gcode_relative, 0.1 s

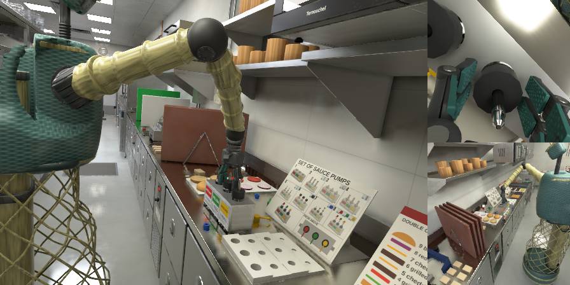R 655 -412 150, 0 1 -100, -26 97 1, 66. Base. Camera -78 -1327 544, 56 81 -19, 83 -55 11

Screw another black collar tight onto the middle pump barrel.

G91 G1 X-0.1 Y0.0 Z1.2 A-0.4 B-0.3 C1.9 S39.6
